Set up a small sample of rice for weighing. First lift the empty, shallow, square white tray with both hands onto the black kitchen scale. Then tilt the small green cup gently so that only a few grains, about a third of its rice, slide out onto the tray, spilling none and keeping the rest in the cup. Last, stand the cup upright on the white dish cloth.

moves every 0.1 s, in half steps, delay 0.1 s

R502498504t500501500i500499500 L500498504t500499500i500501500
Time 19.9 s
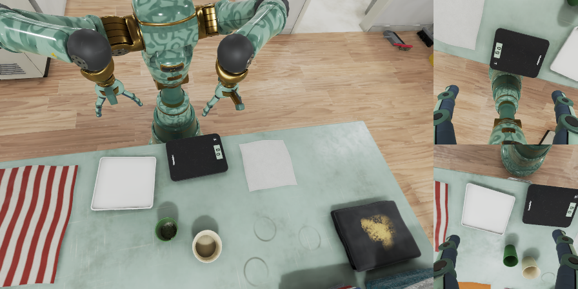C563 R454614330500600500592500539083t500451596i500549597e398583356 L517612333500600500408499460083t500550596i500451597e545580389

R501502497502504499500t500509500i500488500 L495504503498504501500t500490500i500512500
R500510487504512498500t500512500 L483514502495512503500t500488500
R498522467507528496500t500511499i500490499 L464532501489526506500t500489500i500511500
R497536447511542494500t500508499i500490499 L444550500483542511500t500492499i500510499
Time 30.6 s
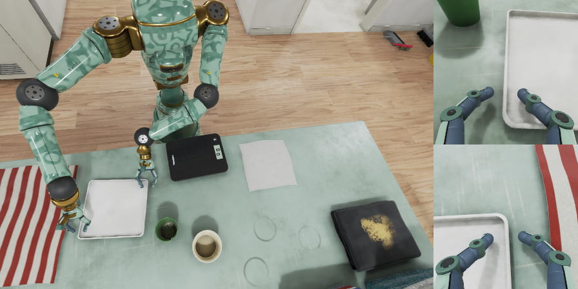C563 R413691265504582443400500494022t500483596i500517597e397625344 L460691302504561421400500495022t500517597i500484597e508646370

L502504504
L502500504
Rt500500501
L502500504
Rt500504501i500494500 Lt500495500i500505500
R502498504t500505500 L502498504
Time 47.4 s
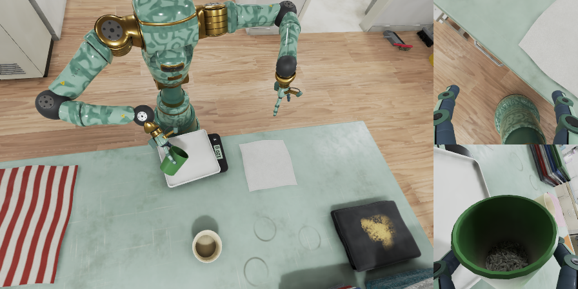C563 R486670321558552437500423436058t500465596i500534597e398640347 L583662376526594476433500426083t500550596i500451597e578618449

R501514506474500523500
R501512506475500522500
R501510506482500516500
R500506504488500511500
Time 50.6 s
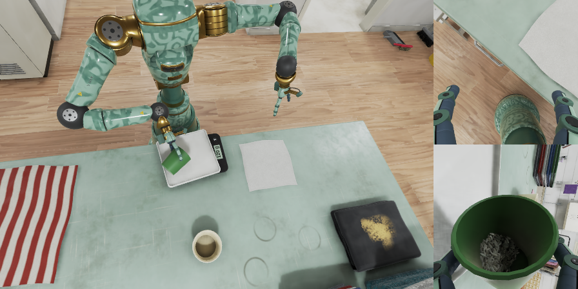C563 R487675323541541419529410469058t500465596i500534597e408648344 L583662376526594476433500426083t500550596i500451597e578618449

R500500504490500507500 L498498501
R502500504490500507500
R500500504490500507500
R500498504492500506500e513498495
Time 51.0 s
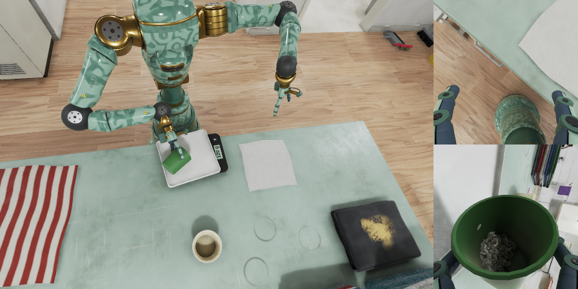C563 R488675323539537416535410476058t500465596i500534597e410649344 L584662376526594476433500426083t500550596i500451597e578618449

R500500504493500508500
R500500504491500509500
R500500504490500507500
R502500504492500506500
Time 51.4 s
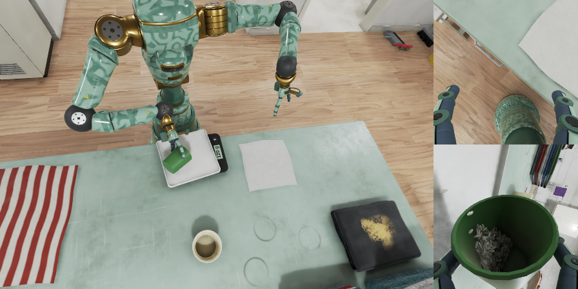C563 R488675324537534414541411482058t500465596i500534597e413650343 L584662376526594476433500426083t500550596i500451597e578618449

R500500504492500506500t500520498i500470494
R500498504492500506500
R499498503494500505500
hold
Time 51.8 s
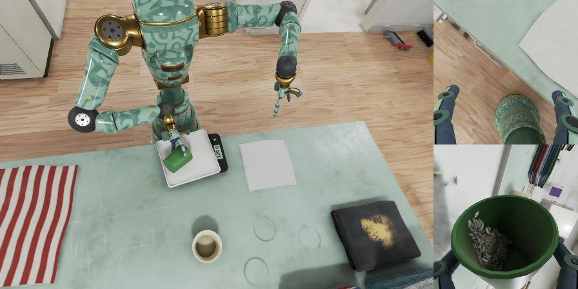C563 R489675324535532412545412486058t500465596i500534597e415650343 L584662376526594476433500426083t500550596i500451597e578618449

hold
hold
hold
hold
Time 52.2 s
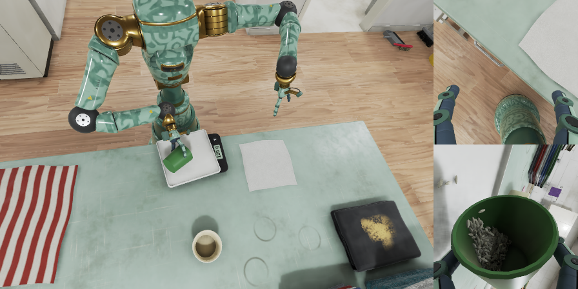C563 R489675324535531412545412486058t500465596i500534597e415650343 L584662376526594476433500426083t500550596i500451597e578618449

hold
hold
hold
hold
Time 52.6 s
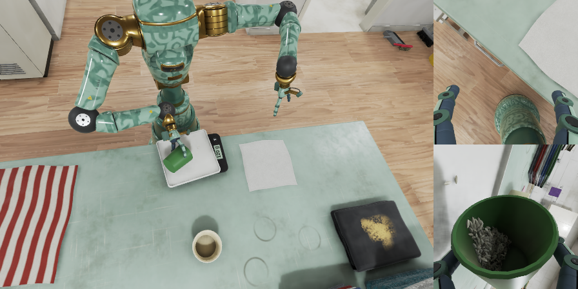C563 R489675324535531412545412486058t500465596i500534597e415650343 L584662376526594476433500426083t500550596i500451597e578618449

hold
hold
hold
R501500506490500507500
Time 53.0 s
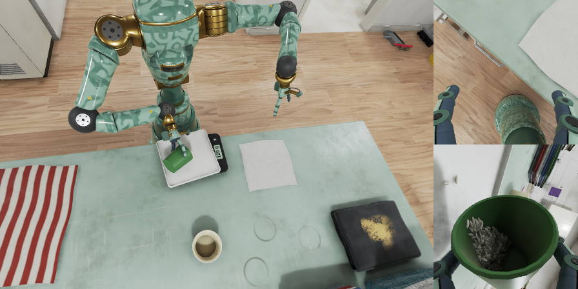C563 R489675324535532412545412486058t500465596i500534597e415650343 L584662376526594476433500426083t500550596i500451597e578618449

R504500507484500513500
R501500506489500508500
R499498503
hold
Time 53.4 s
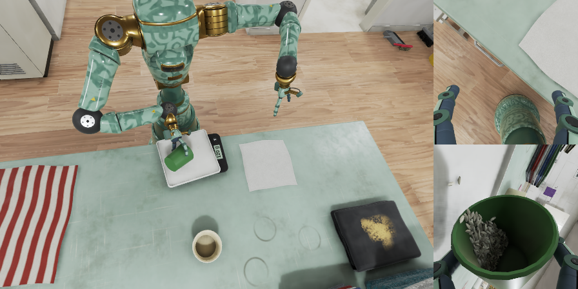C563 R489675325533527410551414493058t500465596i500534597e417652343 L584662376526594476433500426083t500550596i500451597e578618449

R497498499502500499500
R495498498508500494500
R494498497514500488500
R495498498511500490500
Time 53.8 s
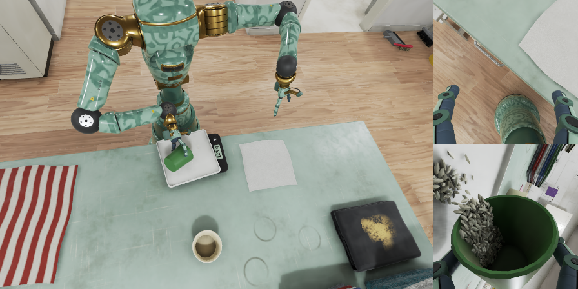C563 R489675324535530411547412488058t500465596i500534597e415651343 L584662376526594476433500426083t500550596i500451597e578618449

hold
hold
hold
hold
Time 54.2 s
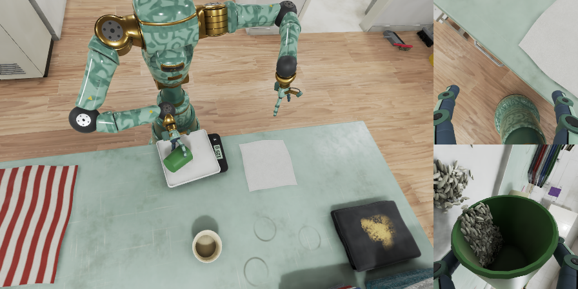C563 R489675324535531412545412487058t500465596i500534597e415651343 L584662376526594476433500426083t500550596i500451597e578618449

hold
hold
hold
hold
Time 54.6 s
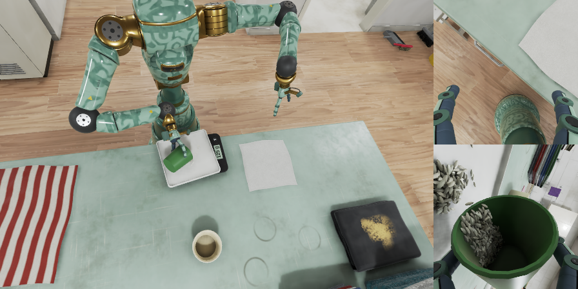C563 R489675324535531412545412487058t500465596i500534597e415651343 L584662376526594476433500426083t500550596i500451597e578618449

hold
hold
hold
hold
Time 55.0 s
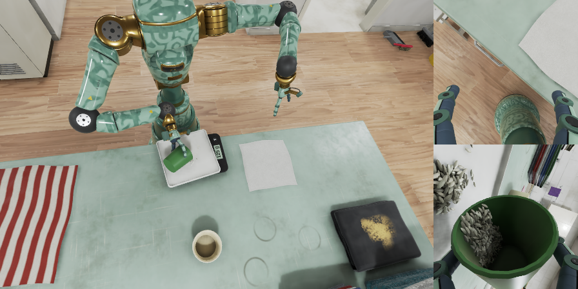C563 R489675324535531412545412487058t500465596i500534597e415651343 L584662376526594476433500426083t500550596i500451597e578618449

R498498501492500506500
R499500503486500512500e512498493
R499500503489500510500
hold
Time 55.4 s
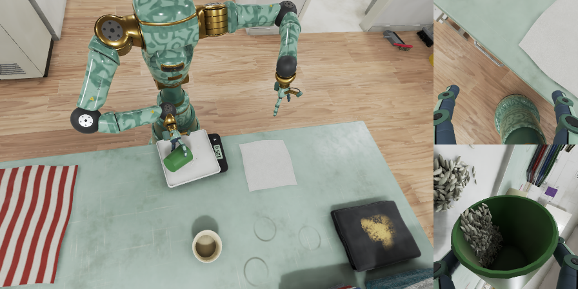C563 R489675324533527410550414493058t500465596i500534597e416651343 L584662376526594476433500426083t500550596i500451597e578618449

hold
R496498502501500497500
R495498498507500492500
R494498497514500488500
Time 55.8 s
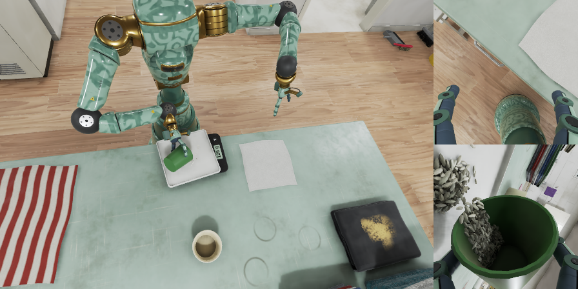C563 R489675324534528410549413491058t500465596i500534597e416651343 L584662376526594476433500426083t500550596i500451597e578618449

R495498498511500492500
R496498500
hold
hold
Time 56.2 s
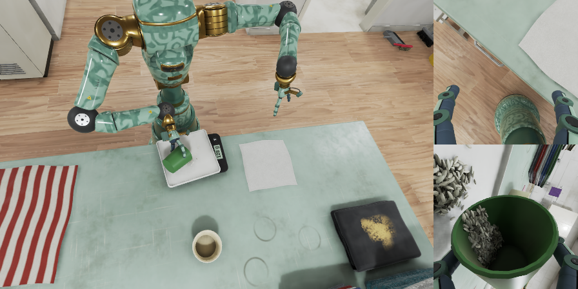C563 R488675324535532412545412486058t500465596i500534597e414650343 L584662376526594476433500426083t500550596i500451597e578618449

hold
hold
hold
hold
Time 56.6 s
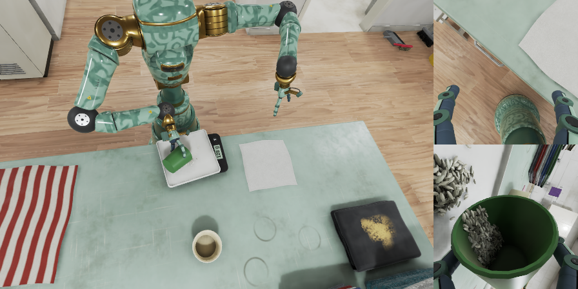C563 R488675324535532412545412486058t500465596i500534597e414650343 L584662376526594476433500426083t500550596i500451597e578618449

hold
hold
hold
hold
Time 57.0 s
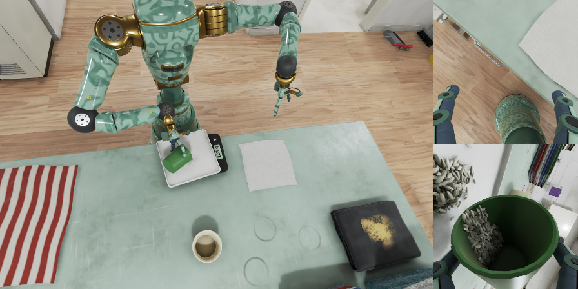C563 R488675324535532412545412486058t500465596i500534597e414650343 L584662376526594476433500426083t500550596i500451597e578618449

hold
hold
hold
hold
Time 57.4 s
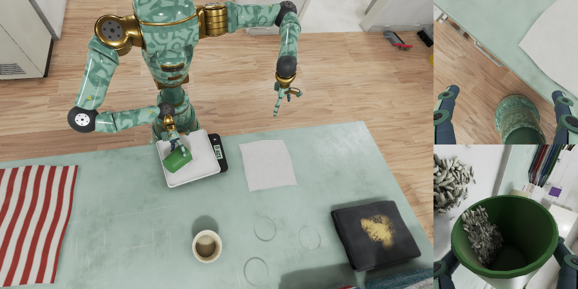C563 R488675324535532412545412486058t500465596i500534597e414650343 L584662376526594476433500426083t500550596i500451597e578618449

hold
hold
hold
hold
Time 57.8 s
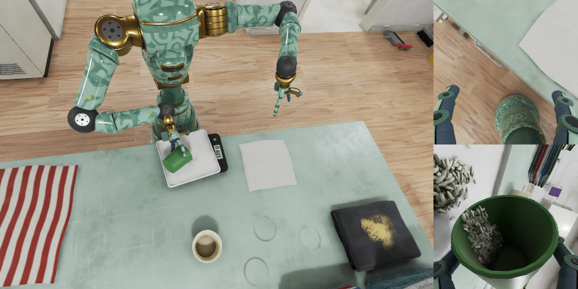C563 R488675324535532412545412486058t500465596i500534597e414650343 L584662376526594476433500426083t500550596i500451597e578618449

hold
hold
hold
hold
